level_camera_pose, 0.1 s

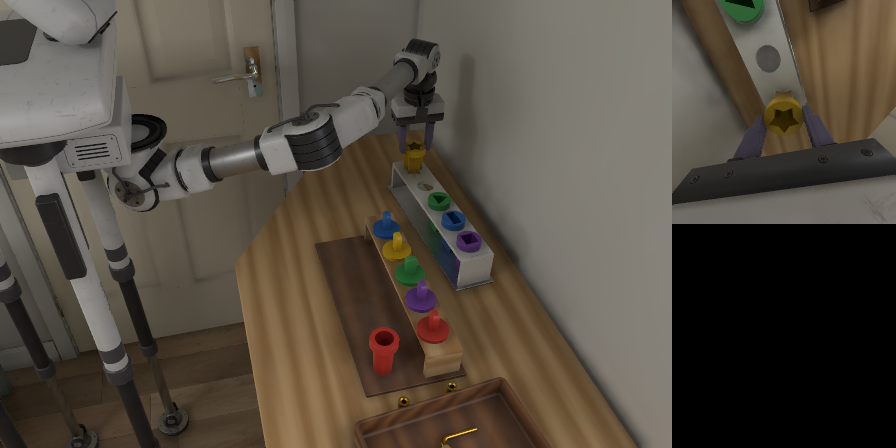R 179 797 1250, 1 100 0, -98 1 -20, 50. Camera 943, -1 64 77, 100 1 0
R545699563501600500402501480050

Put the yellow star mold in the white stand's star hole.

R545707563501600500402501480044
